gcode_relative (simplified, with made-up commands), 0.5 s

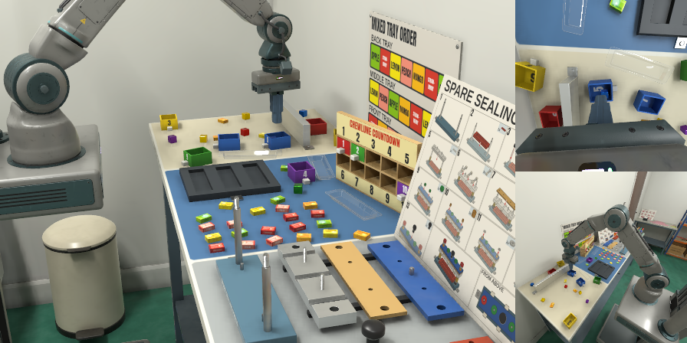R 607 118 75, 1 0 -100, -99 -14 -1, 0. Base. Camera 205 -1472 558, 20 91 -36, 97 -22 -3

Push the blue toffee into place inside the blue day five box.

G91 G1 X-7.1 Y6.7 Z-26.4 A0.0 B0.0 C-2.6 S0.0
